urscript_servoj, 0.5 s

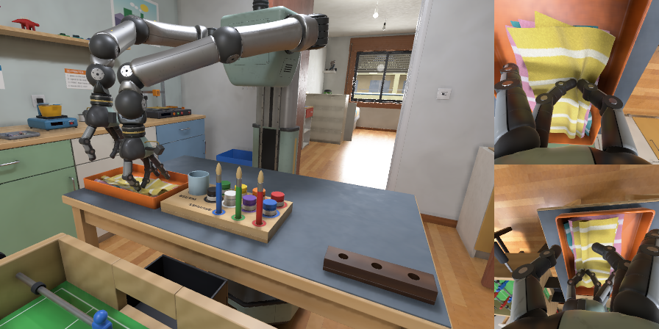R joints 93 20 -116 69 -63 7 -48, 660 -162 106, 12 2 -99, -98 -16 -12, 48, tips 0 -34 145, 23 101 131, 0 32 147, -23 98 133. L joints 80 -16 -125 27 -66 24 -29, 630 -22 30, -2 0 -100, 99 17 -2, 0, tips 0 9 146, 23 -90 139, 0 -7 148, -23 -92 138. Torso joints 791. Base. Camera 1026 658 318, -77 -56 -29, -59 80 2
servoj([1.6295, 0.3517, -2.0167, 1.2044, -1.0977, 0.1185, -0.8346]) # right
rq_move(158) # right
set_thumb([0.000, -0.034, 0.145]) # right
set_index([0.023, 0.101, 0.131]) # right
set_middle([0.000, 0.032, 0.147]) # right
set_ring([-0.023, 0.098, 0.133]) # right
servoj([1.4007, -0.2878, -2.1840, 0.4726, -1.1468, 0.4177, -0.5019]) # left
rq_move(255) # left
set_thumb([0.000, 0.009, 0.146]) # left
set_index([0.023, -0.090, 0.139]) # left
set_middle([0.000, -0.007, 0.148]) # left
set_ring([-0.023, -0.092, 0.138]) # left
set_torso([0.791])
set_base([0.000, 0.000, 0.0000])

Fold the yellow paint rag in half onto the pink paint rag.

set_thumb([0.000, -0.033, 0.145]) # right
set_index([0.023, 0.103, 0.129]) # right
set_middle([0.000, 0.031, 0.147]) # right
set_ring([-0.023, 0.102, 0.130]) # right
servoj([1.3915, -0.3136, -2.2276, 0.4189, -1.1451, 0.4749, -0.5134]) # left
set_thumb([0.000, -0.010, 0.137]) # left
set_index([0.023, -0.087, 0.141]) # left
set_middle([0.000, 0.023, 0.132]) # left
set_ring([-0.023, -0.086, 0.142]) # left
set_base([0.000, 0.000, 0.0001])
